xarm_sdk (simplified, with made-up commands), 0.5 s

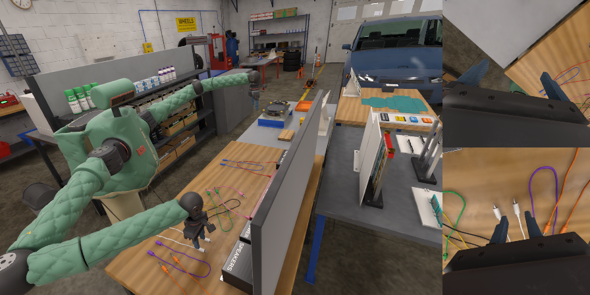R 548 -502 64, 0 0 -100, -33 -94 0, 36. L 838 492 284, -1 0 -100, 18 -98 0, 110. Base. Camera 755 -1054 814, -12 86 -49, 99 8 -10
right.set_servo_cartesian([548.3, -501.6, 64.0, 179.9, 0.2, -19.6])
right.set_gripper_position(275)
left.set_servo_cartesian([837.8, 492.0, 283.9, -180.0, 0.3, 10.3])
left.set_gripper_position(850)
base.move(0.0, 0.0, 0.0)

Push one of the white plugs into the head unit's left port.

right.set_servo_cartesian([545.8, -501.7, 15.7, 179.9, 0.2, -19.5])
left.set_servo_cartesian([837.9, 491.9, 283.9, -180.0, 0.4, 10.2])
